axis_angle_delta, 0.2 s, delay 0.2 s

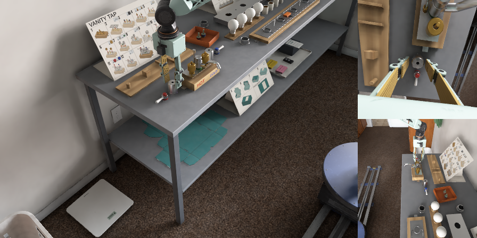R 874 600 865, 0 0 -100, -100 1 0, 61. Base. Camera -37 1519 1842, 50 -52 -69, -75 -66 -5

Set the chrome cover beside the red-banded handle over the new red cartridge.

position: 0.0 0.0 -0.6; rotation: 0.49 -0.87 -0.03 0.2
base: 0.0 0.0 0.0
